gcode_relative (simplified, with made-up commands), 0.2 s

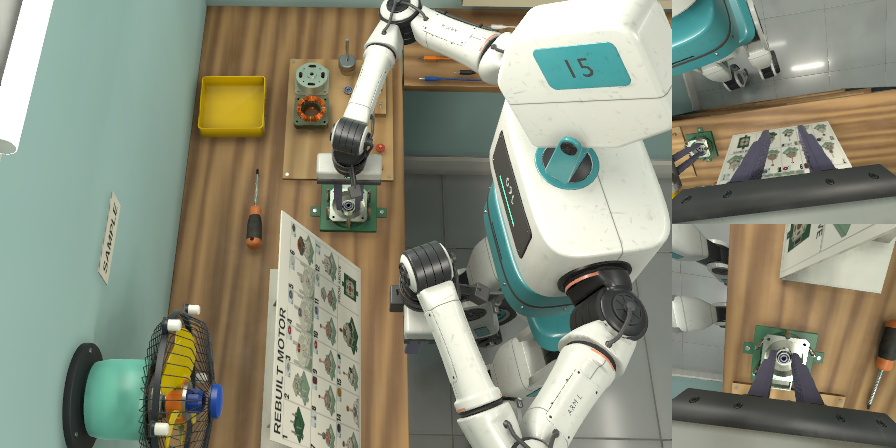R 385 -216 35, 0 0 -100, 99 -17 0, 28. L 339 177 283, 0 0 -100, 16 99 0, 51. Base. Camera 526 628 1578, -6 -46 -89, -99 14 -1

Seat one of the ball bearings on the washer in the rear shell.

T1 G91 G1 X-0.1 Y0.2 Z3.2
